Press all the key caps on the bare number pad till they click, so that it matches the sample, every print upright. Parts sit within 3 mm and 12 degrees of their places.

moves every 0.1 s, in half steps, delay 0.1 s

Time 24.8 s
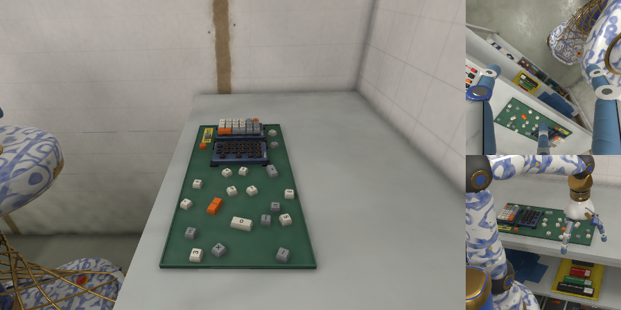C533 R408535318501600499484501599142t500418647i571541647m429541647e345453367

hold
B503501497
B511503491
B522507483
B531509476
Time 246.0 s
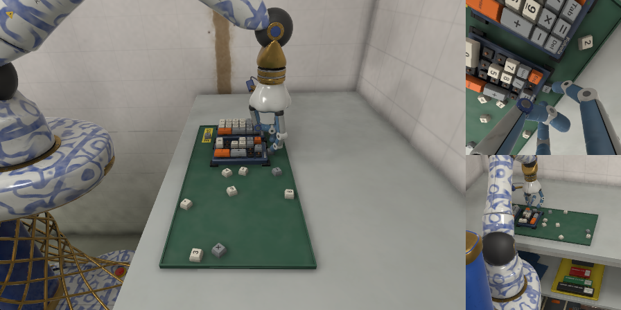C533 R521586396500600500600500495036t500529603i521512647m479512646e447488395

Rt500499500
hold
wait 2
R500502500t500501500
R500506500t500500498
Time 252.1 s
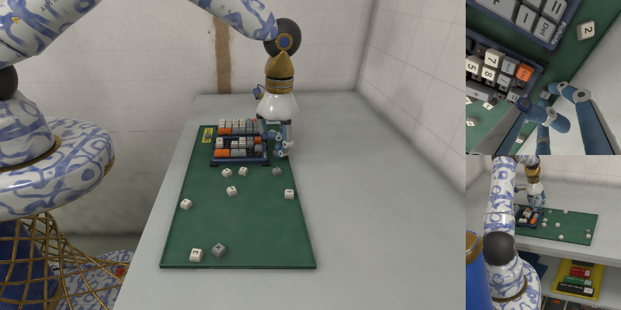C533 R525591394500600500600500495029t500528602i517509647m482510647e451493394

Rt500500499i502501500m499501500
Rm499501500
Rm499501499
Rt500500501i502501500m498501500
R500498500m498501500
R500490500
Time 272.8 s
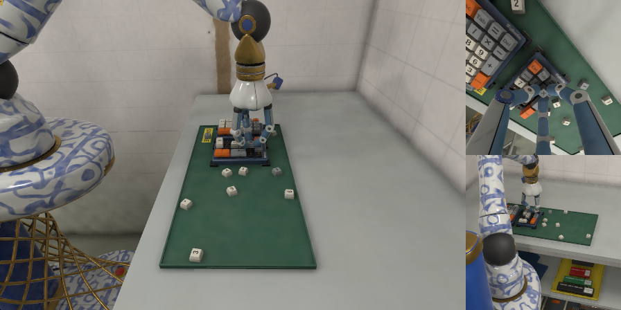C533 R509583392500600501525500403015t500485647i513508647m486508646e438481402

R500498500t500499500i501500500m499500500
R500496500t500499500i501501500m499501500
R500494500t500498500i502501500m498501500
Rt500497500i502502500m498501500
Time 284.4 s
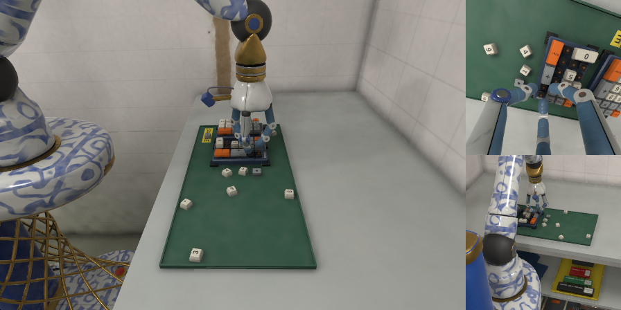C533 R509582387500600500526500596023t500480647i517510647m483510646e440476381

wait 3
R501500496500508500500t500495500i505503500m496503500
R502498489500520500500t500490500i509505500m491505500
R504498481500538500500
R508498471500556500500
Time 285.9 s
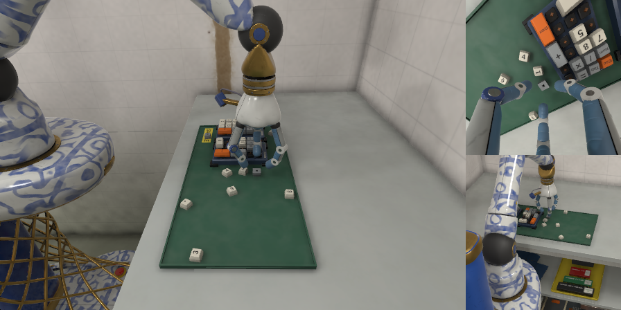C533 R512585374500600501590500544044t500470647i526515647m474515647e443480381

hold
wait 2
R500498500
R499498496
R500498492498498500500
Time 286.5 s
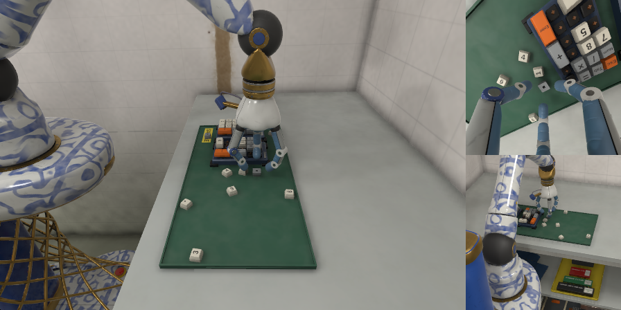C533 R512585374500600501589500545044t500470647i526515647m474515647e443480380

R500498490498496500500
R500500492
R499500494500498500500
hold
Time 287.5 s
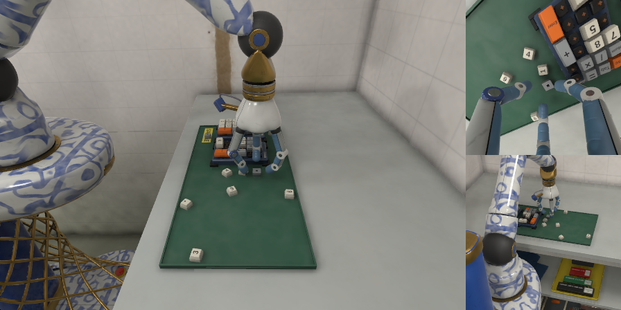C533 R512586372500600500588500547044t500470647i526515647m474515647e444480380

R500512500
R500510500
R500510500
R500512500
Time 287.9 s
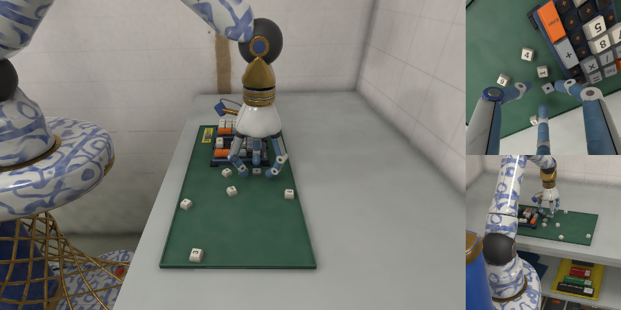C533 R512589372500600500588501547044t500470647i526515647m474515647e445482380

R500512500
R500508498
R499502494
R501500494
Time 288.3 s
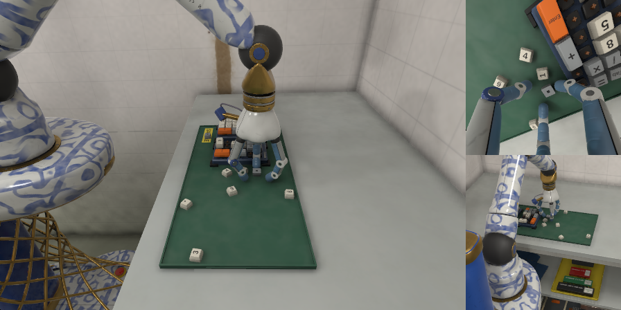C533 R512591371500600500588500547044t500470647i526515647m474515647e445482379

R501500494
R501498494
R498494492
R498494492
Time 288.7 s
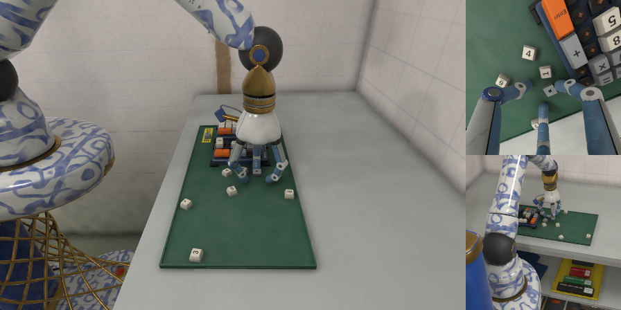C533 R512591370500600500588500547044t500470647i526515647m474515647e445482379

R500494492
R500492490
R500492490
R500494490
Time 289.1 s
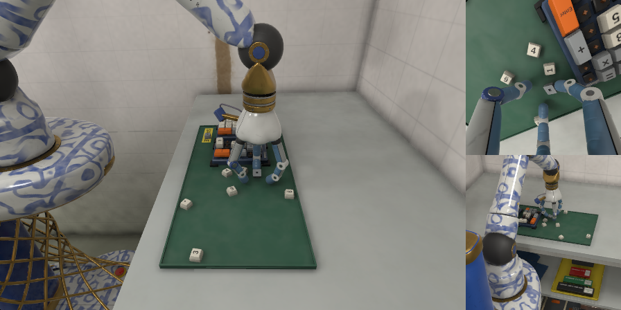C533 R512589368500600500588500547044t500470647i526515647m474515647e445482378

R500496492
R500496492
R501498494
R500500498
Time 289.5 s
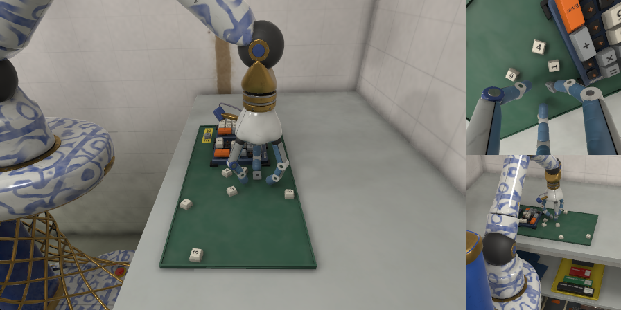C533 R512588366500600500588500547044t500470647i526515647m474515647e445481377

R499504504
R499506506
R501508506
R500506502
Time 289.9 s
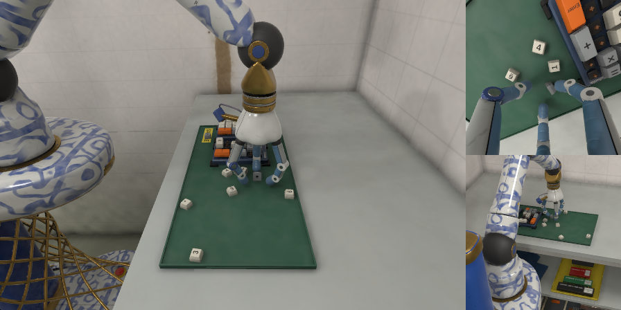C533 R512589367500600500588500547044t500470647i526515647m474515647e445482377

R499504496
R498500490
R500500490
R500498492
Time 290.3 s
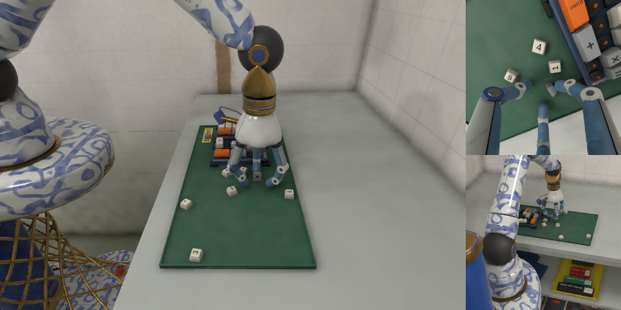C533 R512590366500600500588500547044t500470647i526515647m474515647e445482376

R500498492
R500496490
R500496490
R500494490
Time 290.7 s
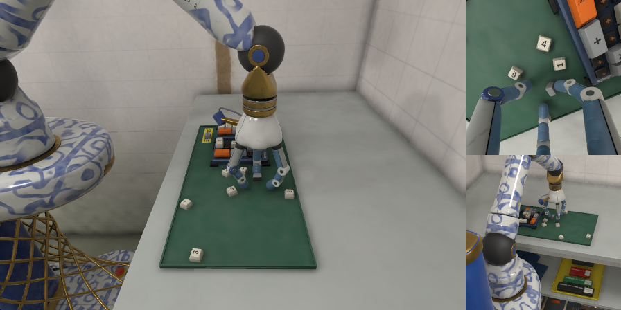C533 R512590364500600500588500547044t500470647i526515647m474515647e445482376

R498496492
R498498492
R500498490
R501496487
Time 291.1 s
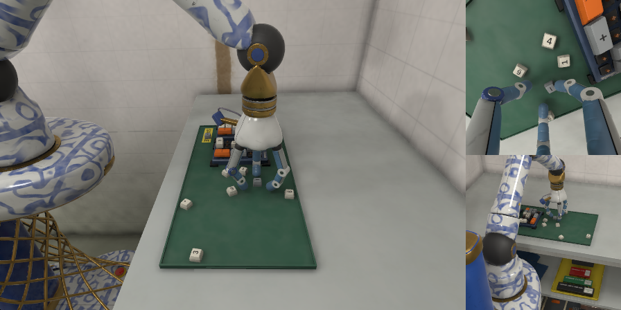C533 R512589362500600500588500547044t500470647i526515647m474515647e445482375

R500496490
R499498494
R499498496
hold
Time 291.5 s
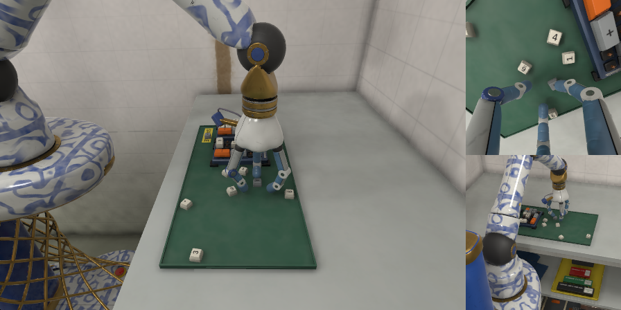C533 R512588360500600500588500547044t500470647i526515647m474515647e445482374

hold
hold
R500494502
R501488504
R500486508
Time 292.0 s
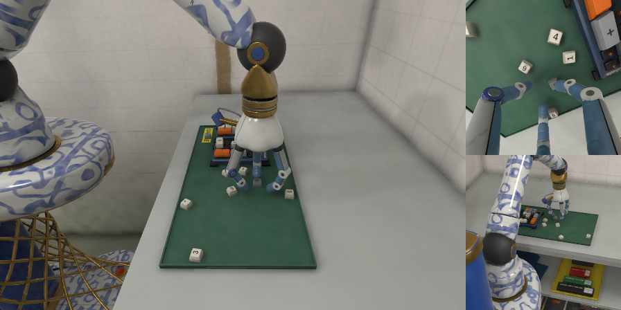C533 R512587360500600500588500547044t500470647i526515647m474515647e444481374

R498488511
R500492516
R501496522
R501498520
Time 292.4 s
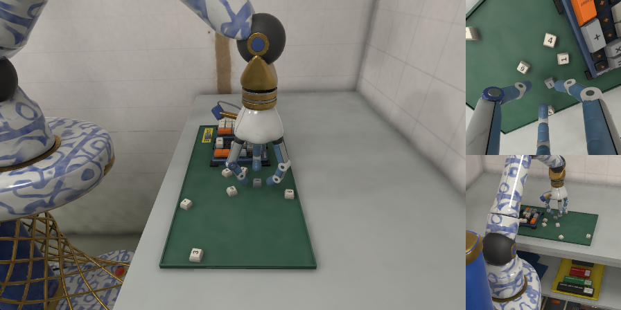C533 R512585363500600500588500547044t500470647i526515647m474515647e443480376

R501498512
R501500506
hold
hold
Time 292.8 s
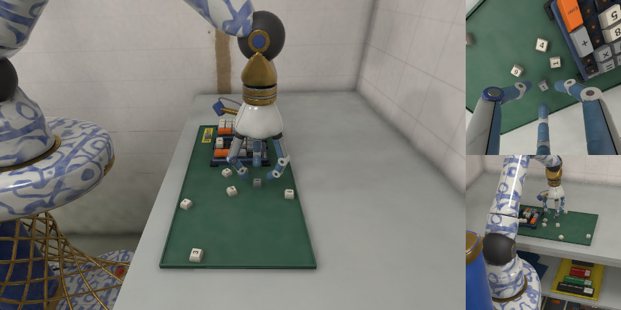C533 R512585365500600500588500547044t500470647i526515647m474515647e444480377

hold
R500498500502508500500t500501500i499499500m501500500
R500498500502520500500t500505498i494497498m505497498
R500500500500538498500t500503500i498499500m502499500
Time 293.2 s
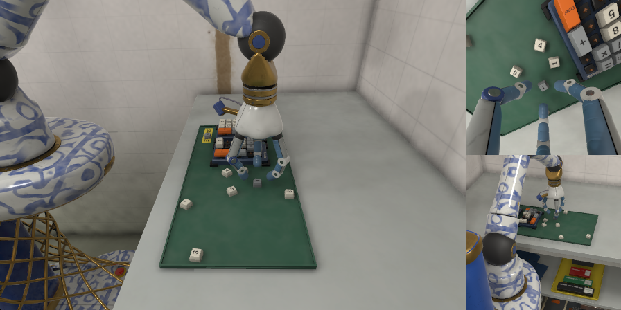C533 R512585365500600501591500540041t500472646i524514647m475515646e443480377

R500500502498554499500t500502499i497498499m502498499e502504524
R502498501500566500500t500505498i493496497m506496498
R502498501500572500500t500501500i499499500m500500501
R502500500500562500500t500503500i496498499m504498499
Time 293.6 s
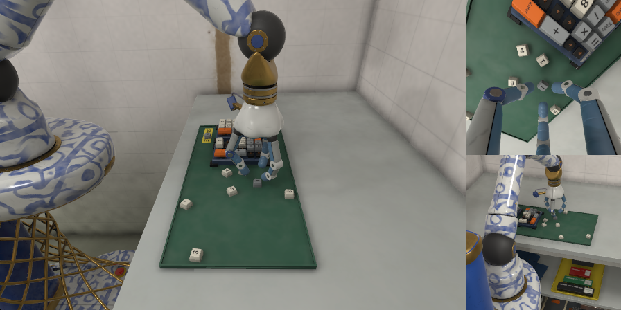C533 R513585366500600500600500493030t500476645i519511645m480512645e444481381

R500502500500544500500t500497502i504502502m497502502
R500506500500528500500m498501501
R500508498500512500500
R500508500500504500500
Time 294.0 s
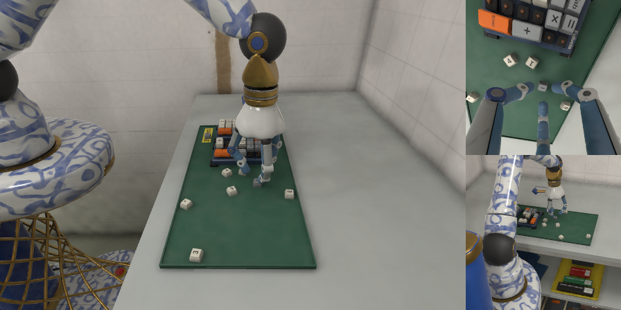C533 R513586366500600500596500471036t500474647i522513646m477513646e445482383

R500506500
R500504500
hold
hold
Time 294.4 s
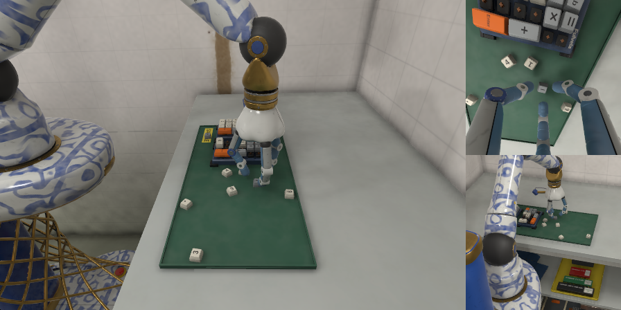C533 R513587366500600500595500470036t500474647i522513647m477513647e445483383

hold
R500510500t500506500i496498500m504498500
R500518500500502498500
R500518500t500506500i496498500m504498500
R498512500t500506500i496498500m504497500
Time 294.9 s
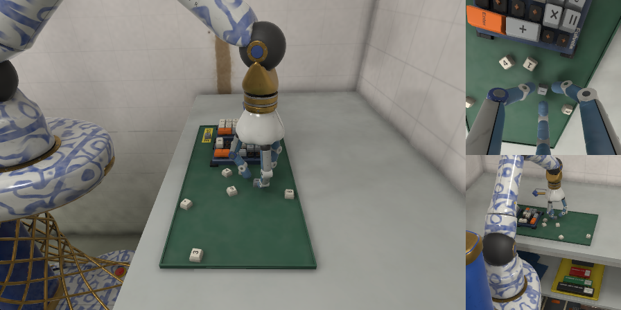C533 R513590366500600500595500469029t500479647i519511647m480512647e446483383

R500506500t500506500i496498500m504497500
Rt500506500i496497500m504497500
Rt500506500i496497500m505498500
Rt500506500i496497500m505498500
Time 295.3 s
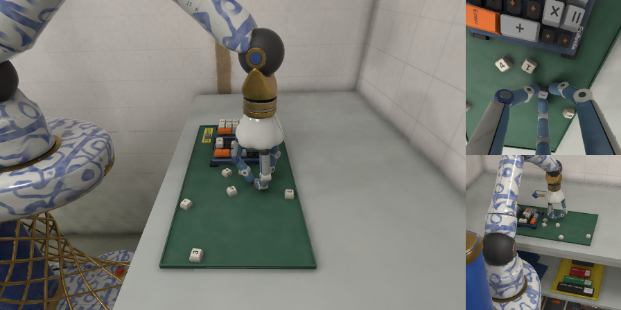C533 R513591366500600500595500469017t500486647i515509647m484509647e446484383

Rt500501500i498499500m501500500
Rt500503497i495498497m505497497
hold
R500496500t500504498
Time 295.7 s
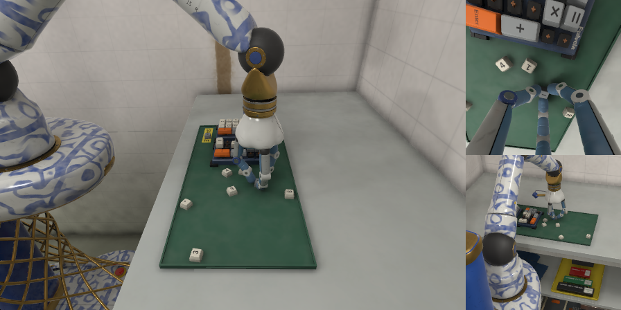C533 R513591366501600500595500469014t500488646i514507647m486508647e446484383

R500490500t500502499
R500482500
R500476500
R500470500
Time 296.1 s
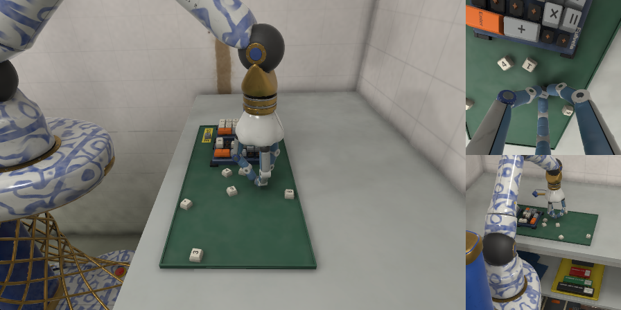C533 R513588366501600500595499469013t500488646i513507646m486507646e445482383

R500468502500496502500
R499474506500486502500
R498482511500474500500
R497490515500456500500
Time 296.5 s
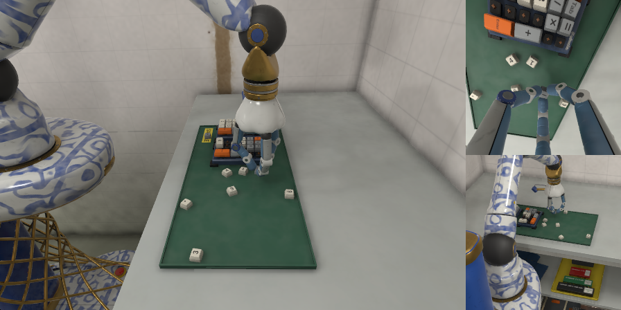C533 R513582367500600500597500476013t500488646i513507646m486507646e443480383

R495496522500440502500
R494500526500430502500
R495500530500424500500
R495500532500420500500
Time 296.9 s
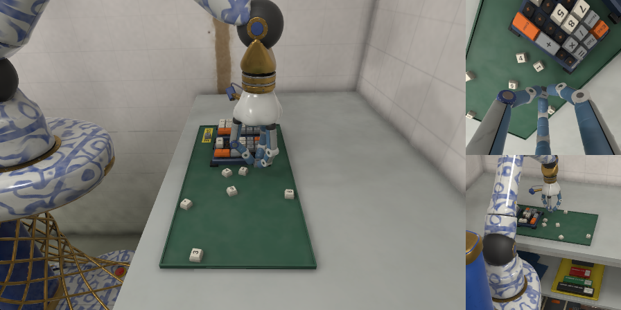C533 R512581372500600500597500523013t500488646i513507646m486507646e441478381

R495500530500418502500
R495500530500418502500e498496499
R495500530500420502500
R495500530500420502500
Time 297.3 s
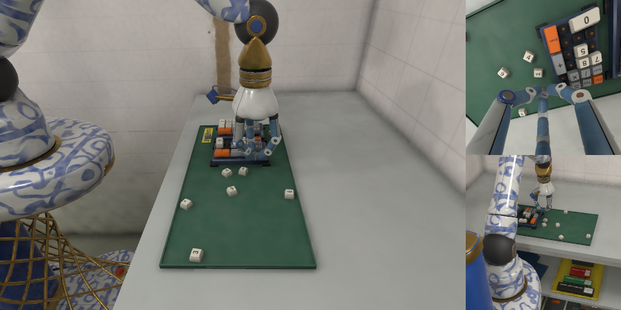C533 R511581379500600500565500576013t500488646i513507646m486507646e440477380

R496500528502424500500
R496500526502434500500
R497498521500446500500
R497498513500464500500t500502500m506499498
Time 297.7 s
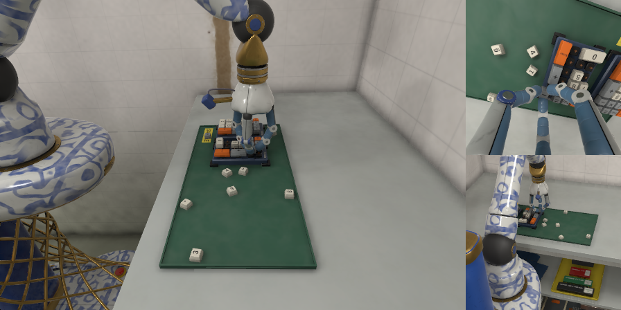C533 R510581385500600500516500599013t500488646i513507646m486507646e440477379

R498500507500478500500
R499500504
R500500502500498500500
Ri496499499
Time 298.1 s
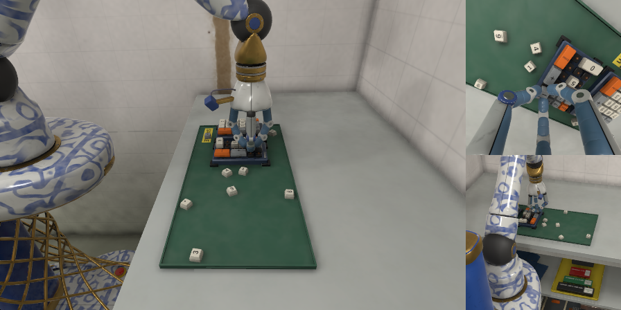C533 R510581386500600500501500600013t500489647i514507646m486508647e440477379

hold
Rm505498497
hold
Ri495499498
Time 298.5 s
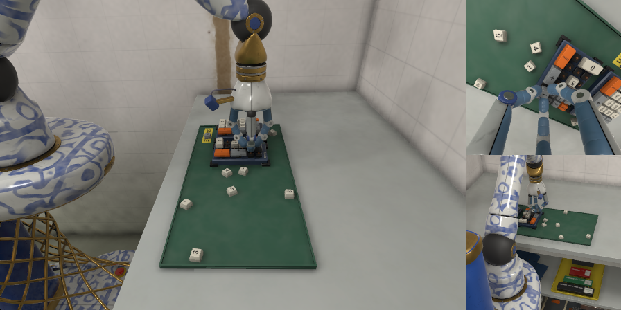C533 R510581386500600500501500600013t500489647i514508647m487508646e440477378

R500502500500502500500
R498504500
R498506500500502500500
Rm505498498
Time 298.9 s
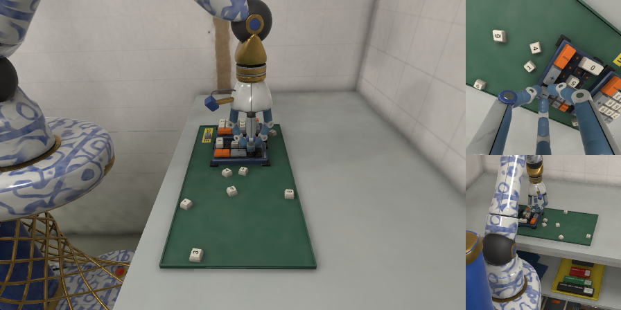C533 R509582386500600500503500600013t500489646i514508646m486508646e440477379

R500502500
hold
hold
hold
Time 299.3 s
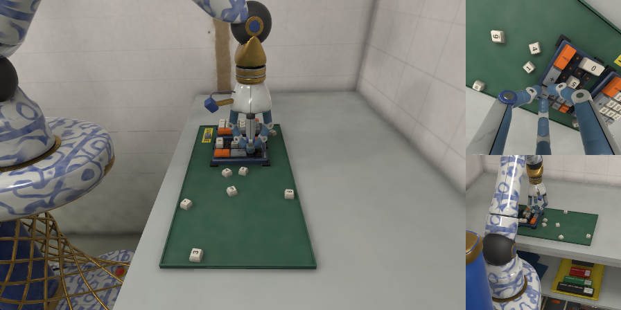C533 R509582386500600500503500600013t500489646i514508646m486508646e440477379

R500500498
hold
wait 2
R500498500t500501500i498499499m502499499
Rt500499500i499500500m501500500
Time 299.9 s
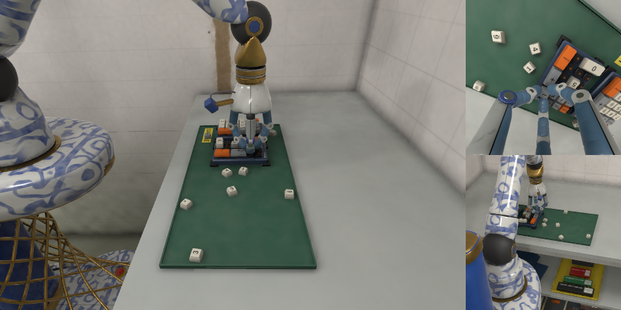C533 R509582386500600500503500600013t500489647i514508646m486508646e440477379

R500494500i501501500m499501500
R500492500t500498500i502501500m499501500
Rt500498500i502501500m498501500
Rt500497500i503502500m498502500
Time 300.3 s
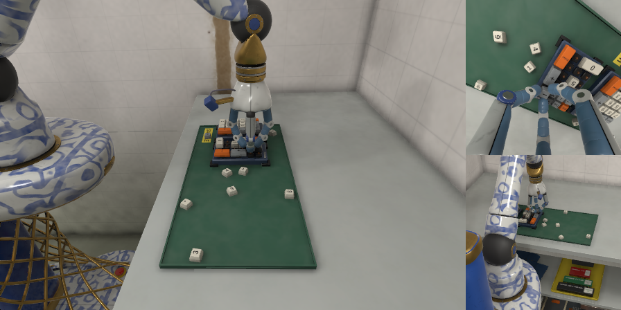C533 R509581386500600500503500600017t500487647i515509647m485509646e440476379

Rt500493500i503502500m497502500
Ri501501500m498501500
Rm499500500
hold
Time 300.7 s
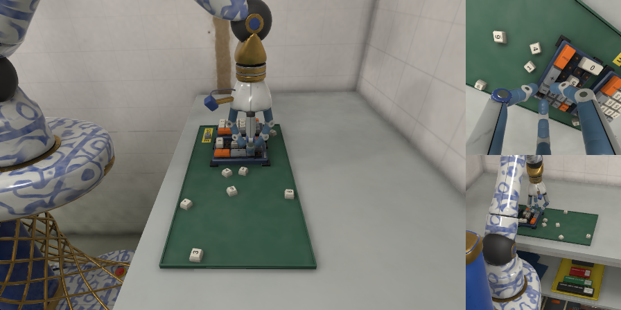C533 R509581386500600500503500600025t500480647i517510647m482510646e440477379

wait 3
R500500502t500505500i496497500m504498500
R501500506
Rt500505500i495497500m504498500
Rt500505500i495497500m504498500
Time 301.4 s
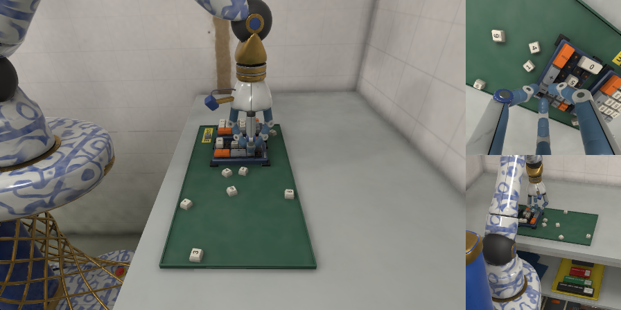C533 R510581387500600500503500600016t500484647i514508647m485508646e440477379

R500502500t500505500i495497500m504498500
Rt500505500i495497500m504498500
Rt500505500i495497500m504497500
Rt500505500i495497500m504497500
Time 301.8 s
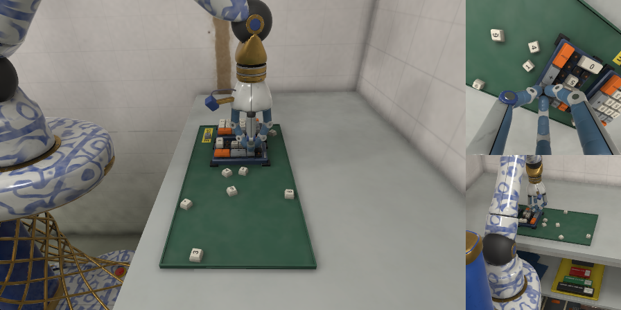C533 R510582387500600500503500600005t500490647i508505647m490506647e440477379

R500502500t500505500i495497500m504497500
R500506500i496498499m505497500
R500510498t500502499i497498498m503498499
R498514499t500506497i493496496m506497497
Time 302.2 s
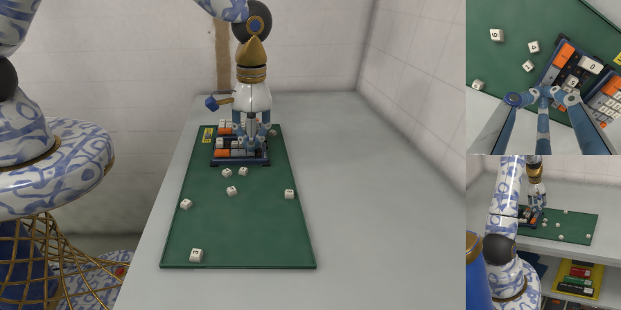C533 R510582387501600500503500600000t500492648i506504648m492504648e440477379

R500516498
R500518498t500506497
Ri493496497
Rt500508496i491494495m507496496
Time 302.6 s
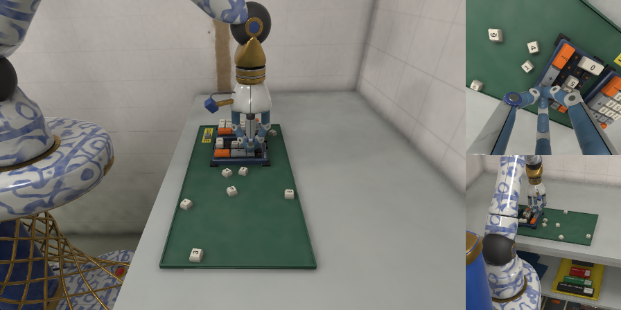C533 R509583387501600500503500600000t500493647i505504647m493503646e441477379

Rt500512494i486492492m512494493
Rt500514493i483490490m515492491
R501514498t500513493i484490490m514492491
R502506500t500507495i491494494m508496494
R500496500500502502500t500495498i504501498m497502498
R495492505500508500500t500486499i512506500m489507500
R488490511500516500500i512507500m489507501
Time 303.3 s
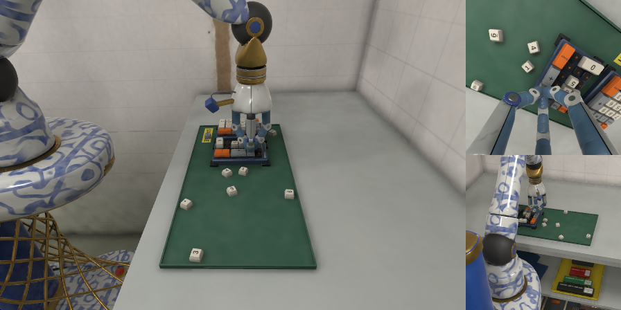C533 R509582387500600500504500600001t500491646i507504646m492504645e440477379

R474492529500536500500i510506501
R458496547500558500500
R439498564500582500500
R431498574500596498500
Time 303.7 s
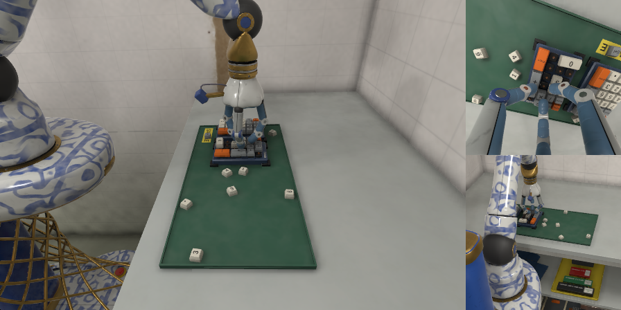C533 R502581395500600500538500593025t500480646i518510646m482510647e434472386

R428500579498602500500
R428500579500600500500
R438502568500588500500
R451504553500570500500
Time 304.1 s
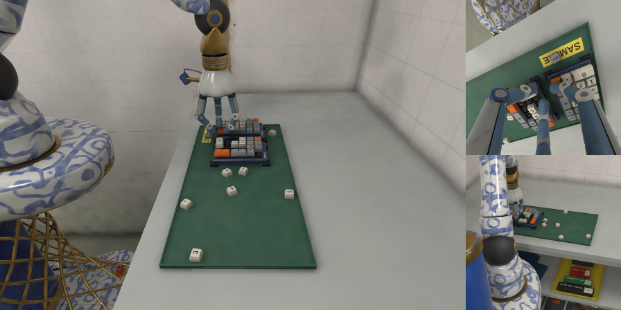C533 R486581412501600500591499542026t500480646i518510646m482511647e424467397

R471516532500544502500
R483524516500522502500
R495522505
R499516502500502500500e505508511
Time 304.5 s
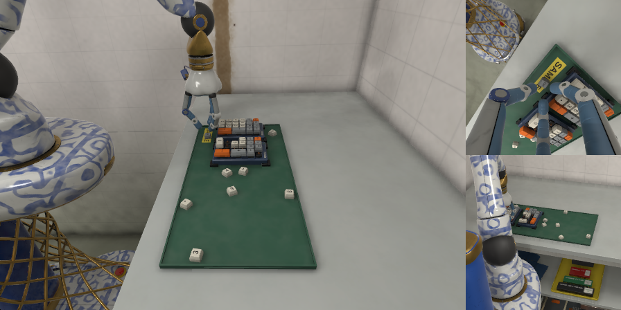C533 R481585418500600500599500514026t500480646i518511646m482511647e423468401

R500508500e500504508
hold
hold
R500510500
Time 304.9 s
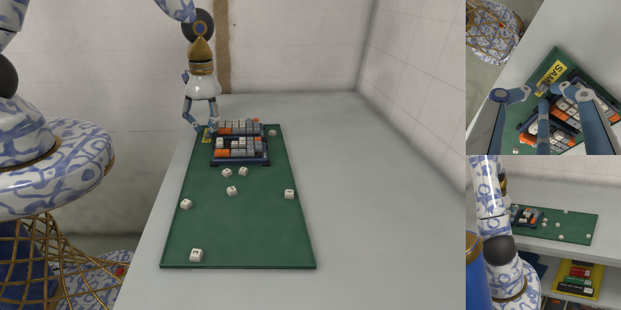C533 R481587419500600500599500514026t500480646i518511646m482511647e423469402

R500518500
R500518500
R500512500
hold
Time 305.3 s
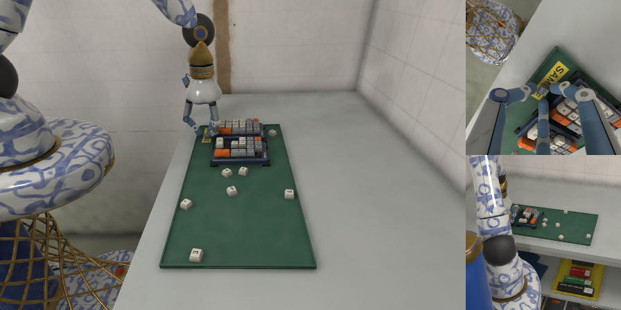C533 R481590419500600500599500514026t500480646i518511646m482511647e425470403

hold
hold
R496500499t500504500i496498500m504497500
hold
Rt500504500i496498500m504497500
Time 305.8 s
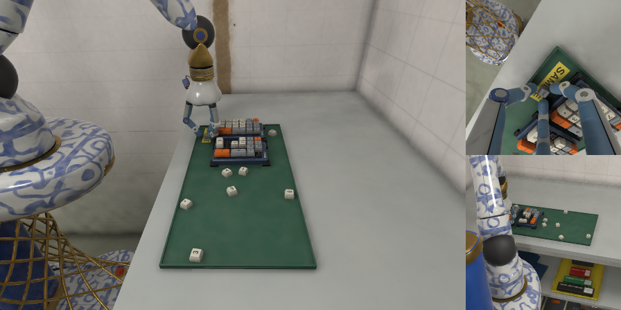C533 R480591419500600500599500514022t500481646i517510647m483510647e425470403

Rt500504500i496498500m505498500
Rt500504500i496498500m505498500
R498500500t500504501i500499500m501500500
Rt500504500i500500499
